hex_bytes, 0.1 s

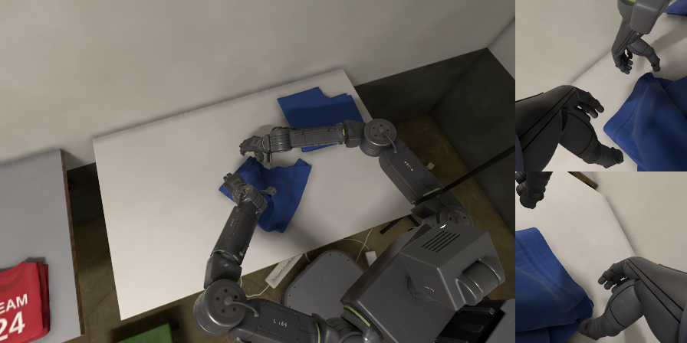R -11 1020 504, 0 100 -1, -90 0 45, 57, tips 13 4 104, 17 74 105, 3 74 105, -11 75 102, -23 75 92. L -55 970 358, -3 100 6, 51 7 -86, 58, tips 13 -4 105, 17 -74 105, 3 -74 105, -11 -75 102, -23 -73 92. Base. Camera 1080, 1 92 40, 100 -1 0

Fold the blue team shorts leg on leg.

8037FB8028007FD7D64A98008008008008008008008008008008008008008008007D678687E7DC7F67ED49C800800800800800800800800800800800800800800800800800800
